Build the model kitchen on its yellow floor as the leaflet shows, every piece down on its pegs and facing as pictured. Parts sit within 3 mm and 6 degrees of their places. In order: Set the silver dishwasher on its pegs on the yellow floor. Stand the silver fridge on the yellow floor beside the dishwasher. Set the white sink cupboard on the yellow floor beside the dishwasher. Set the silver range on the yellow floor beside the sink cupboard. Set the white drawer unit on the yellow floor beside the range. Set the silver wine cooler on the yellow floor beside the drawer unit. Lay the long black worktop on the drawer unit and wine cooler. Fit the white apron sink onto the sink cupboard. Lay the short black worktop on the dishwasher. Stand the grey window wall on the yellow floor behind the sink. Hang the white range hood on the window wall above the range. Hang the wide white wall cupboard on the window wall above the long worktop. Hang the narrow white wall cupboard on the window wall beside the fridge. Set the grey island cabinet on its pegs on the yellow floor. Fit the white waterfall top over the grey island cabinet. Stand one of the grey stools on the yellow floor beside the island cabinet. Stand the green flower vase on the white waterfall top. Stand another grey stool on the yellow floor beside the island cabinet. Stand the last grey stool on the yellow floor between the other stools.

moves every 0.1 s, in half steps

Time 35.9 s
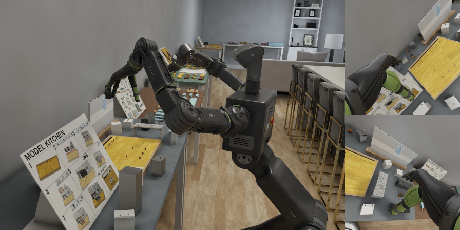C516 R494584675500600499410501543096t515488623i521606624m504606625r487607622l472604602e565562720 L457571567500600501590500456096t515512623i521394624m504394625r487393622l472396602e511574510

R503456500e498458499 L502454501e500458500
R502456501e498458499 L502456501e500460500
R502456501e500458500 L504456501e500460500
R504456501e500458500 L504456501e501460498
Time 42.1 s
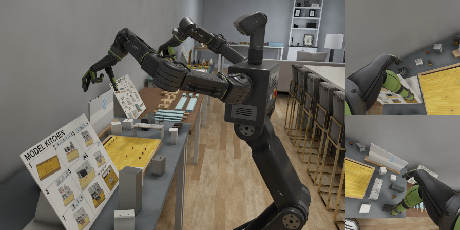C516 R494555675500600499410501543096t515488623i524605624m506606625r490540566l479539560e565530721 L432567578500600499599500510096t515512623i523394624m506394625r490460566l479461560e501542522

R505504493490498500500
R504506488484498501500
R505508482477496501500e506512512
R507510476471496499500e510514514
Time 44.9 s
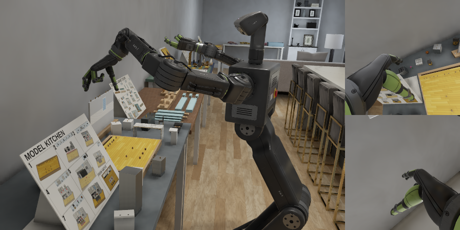C516 R505526739440457568422510438096t515488623i524605624m506606625r490540566l479539560e618568743 L433566578500600499599500510096t515512623i523394624m506394625r490460566l479461560e501542522

R492506497386498499500
R499514487394498495500e451490500
R509522480401500492500e464484499
R529542503407512484500e490480500
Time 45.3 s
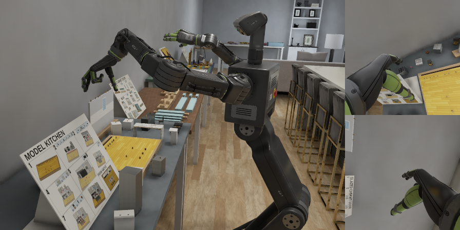C516 R503531738439524576422462450096t515488623i524605624m506606625r490540566l479539560e608566744 L432567578500600499599500510096t515512623i523394624m506394625r490460566l479461560e501542522

R551562535415526475500
R567568547421532470500
R574562537429532472500
R573552524437532475500e527486499
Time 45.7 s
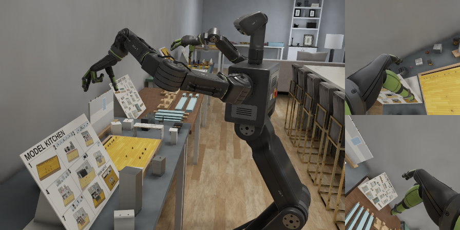C516 R515546743462575553409459493096t515488623i524605624m506606625r490540566l479539560e614563744 L432566578500600499599500510096t515512623i523394624m506394625r490460566l479461560e501542522

R571544513442530474500e524486500
R567532502450528477500e519488501
R560524498458524480500e516492499
R554518496465520483500
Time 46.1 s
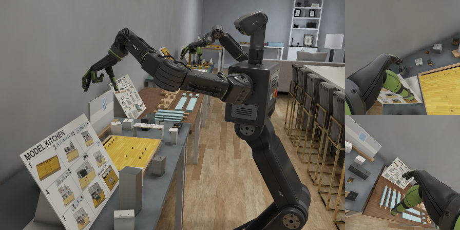C516 R533557744488597520406482530096t515488623i524605624m506606625r490540566l479539560e620561744 L432566578500600499599500510096t515512623i523394624m506394625r490460566l479461560e501542522

R548512494471518485500
R539508496478514487500
R529504496482510490500
R521502495489506495500
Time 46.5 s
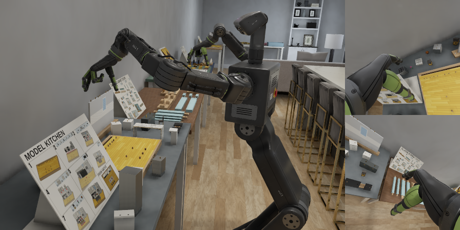C516 R542559743499600502409498542096t515488623i524605624m506606625r490540566l479539560e622560743 L432566578500600499599500510096t515512623i523394624m506394625r490460566l479461560e501542522

R511500495495504497500
hold
hold
hold
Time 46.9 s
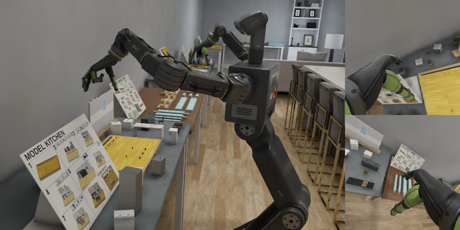C516 R543560742500600500410501544096t515488623i524605624m506606625r490540566l479539560e622560743 L432566578500600499599500510096t515512623i523394624m506394625r490460566l479461560e501542522

hold
hold
R504496498
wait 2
R518500503500502500500 Lt500498501i501503501m500502500
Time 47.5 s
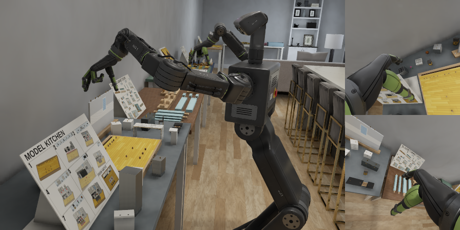C516 R543559742500600500410500544096t515488623i524605624m506606625r490540566l479539560e622560743 L432566578500600499599500510096t515512623i523394624m506394625r490460566l479461560e501542522

R535504510500504500500 Lt500488501i501515501m500512500
R561510518500506500500 Lt500489501
R584516527500510500500 Lt500487501i500511500m500512500
R607520535500512500500 Lt500498500i500498500m500501500
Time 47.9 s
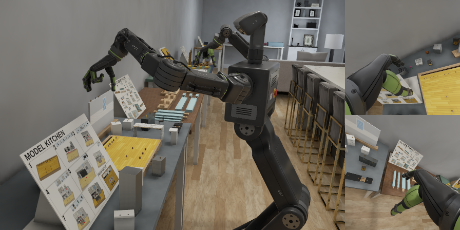C516 R555562746500600500412500548096t515488623i524605624m506606625r490540566l479539560e638559740 L432567578500600499599500510077t515500624i524409625m506406625r490460566l479461560e501542522

R620522537500514500500e644468427 Lt500490501i499504501m500505500r500500499l500500499
R611522533500514500500e619478424 Lt500496500i500504500m500505500r499500500l501500500
R591518530500512500500 Li500503500m500505500r499500500l501500500
R564512523500508500500 Lt500499499i500501499m500503500r500500501l500500501
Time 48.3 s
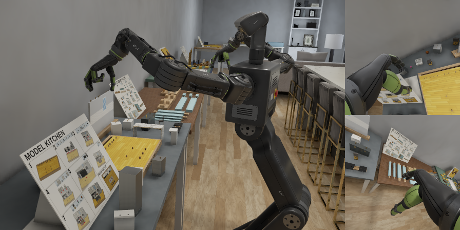C516 R577566753500600500417500556096t515488623i524605624m506606625r490540566l479539560e664553724 L433566578500600499599500510067t515494625i524412626m506411625r490460566l479461560e501542522

R540508513500504500500 Lt500492500i500502500m500505500r500500499l500500499
R518502505 Lt501480499i499510500m500511499r500500497l500500497
Lt500501500i500501500m501500500r501500500l501500500
R501498498 Li500498500r500500501l500500501
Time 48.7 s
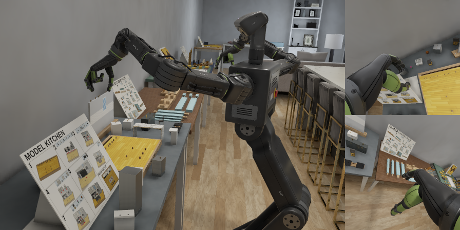C516 R584568756500600500419500558096t515488623i524605624m506606625r490540566l479539560e669553720 L433566578500600499599500510048t516482625i523418626m506419625r490460564l479461558e501542522

hold
Lm500498500
hold
L500498497
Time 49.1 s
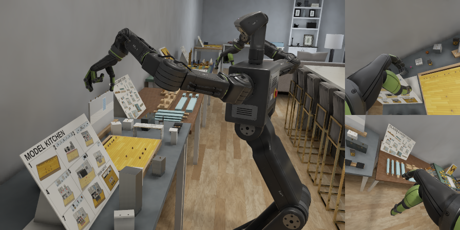C516 R584568756500600500419500558096t515488623i524605624m506606625r490540566l479539560e669553720 L433566578500600499599500510064t515493624i524414626m507413625r490460566l478461560e501542522

L501500496
L501500496
hold
hold
hold
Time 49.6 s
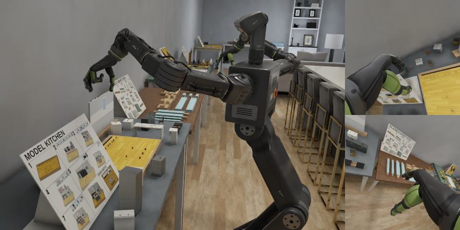C516 R584568756500600500419500558096t515488623i524605624m506606625r490540566l479539560e669553720 L432567578500600499599500510064t515493624i524414626m507413625r490460566l478461560e501543522

B503500502
B511500509
B523501519
B535502529
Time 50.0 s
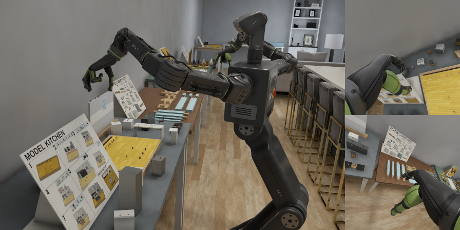C516 R577567757499600500417499556096t515488623i524605624m506606625r490540566l479539560e661553724 L431566574499600500599501513064t515493624i524414626m507413625r490460566l478461560e499543521

B544503536
B550503541
B553503545
B553504545
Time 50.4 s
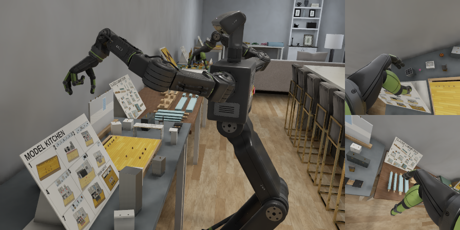C516 R537568762500600500411500545096t515488623i524605624m506606625r490540566l479539560e627553738 L414567563500600499597500525064t515493624i524414626m507413625r490460566l478461560e491543517

L506494495502500501500 B550504542
B545503537
B537502531
B526501522
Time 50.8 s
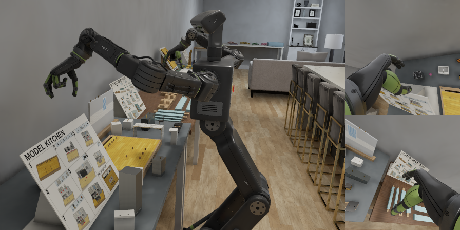C516 R501568761500600500406500535096t515488623i524605624m506606625r490540566l479539560e594553748 L402567549500600500593500536064t515493624i524414626m507413625r490460566l478461560e484543512

L508496499 B514500512
hold
hold
hold
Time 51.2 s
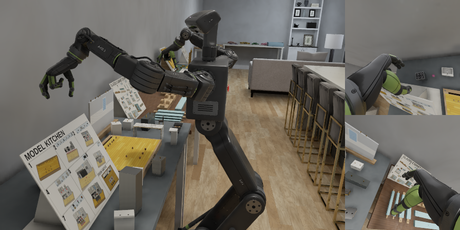C516 R496568760500600500406500533096t515488623i524605624m506606625r490540566l479539560e588553749 L402566546500600500592501538064t515493624i524414626m507413625r490460566l478461560e483543511

hold
hold
hold
hold
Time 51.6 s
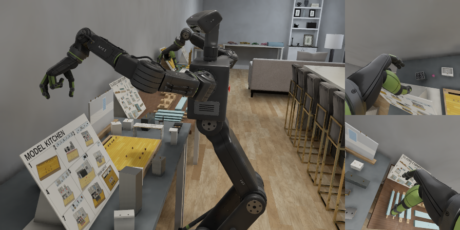C516 R496568761500600500406500533096t515488623i524605624m506606625r490540566l479539560e587553750 L401567546500600500592500538064t515493624i524414626m507413625r490460566l478461560e483543512

hold
hold
hold
hold
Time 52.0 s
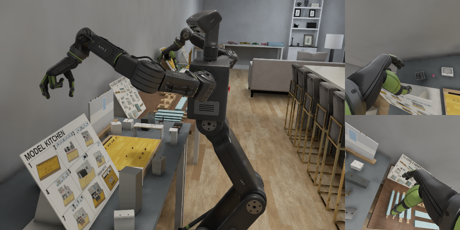C516 R496568760500600500406500533096t515488623i524605624m506606625r490540566l479539560e587553750 L401566546500600500592500538064t515493624i524414626m507413625r490460566l478461560e483543512

hold
hold
hold
L498506510500504500500
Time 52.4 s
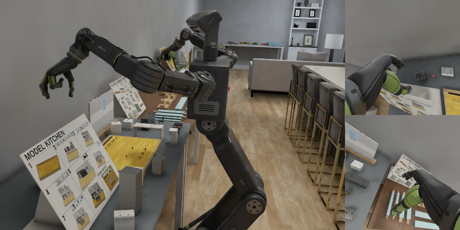C516 R496568761500600500406500533096t515488623i524605624m506606625r490540566l479539560e587553750 L401567546500600500592500538064t515493624i524414626m507413625r490460566l478461560e483543512

L494518525500510500500
L488534548500520500500
L484548569500528500500
L478560584500534500500
